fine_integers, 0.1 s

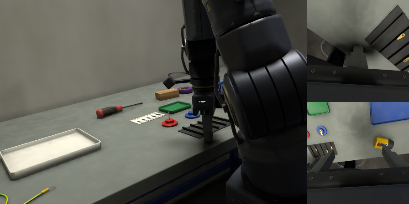R 469 -176 234, 0 0 -100, 0 -100 0, 110. L 305 106 13, 1 0 -100, 63 -77 1, 0. Camera -192 552 288, 83 -50 -25, -54 -84 -11
46900,-17600,23352,31415,-5,-29,11000,30545,10556,1296,29546,10548,79,0

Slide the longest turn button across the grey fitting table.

46876,-17587,23380,31411,-2,-12,11000,29815,10567,950,30568,7279,-53,0
